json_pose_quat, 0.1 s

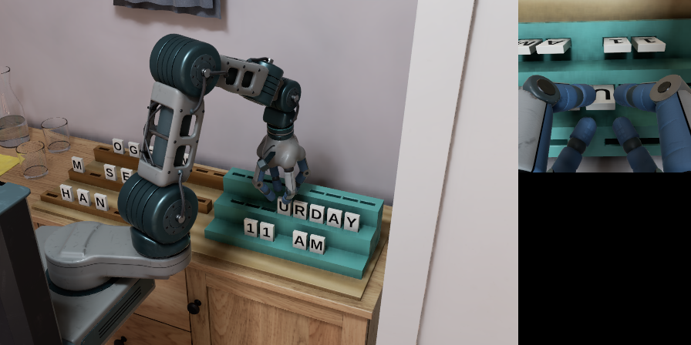R 465 -261 148, 7 0 -100, 71 70 5, 32, tips 0 -26 157, 26 0 157, 0 26 158, -26 0 157. Base. Camera -654 -722 917, 78 36 -51, 42 -91 -1
{"arm": {"position": [0.465, -0.261, 0.148], "rotation": [0.034, 0.388, 0.921, 0.014], "gripper": 0.032, "thumb": [0.000, -0.026, 0.157], "index": [0.026, 0.000, 0.157], "middle": [0.000, 0.026, 0.158], "ring": [-0.026, 0.000, 0.157]}, "base": [0.000, 0.000, 0.000]}

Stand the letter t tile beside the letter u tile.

{"arm": {"position": [0.456, -0.232, 0.156], "rotation": [0.029, 0.388, 0.921, 0.010], "middle": [0.000, 0.025, 0.158], "ring": [-0.025, 0.000, 0.157]}}
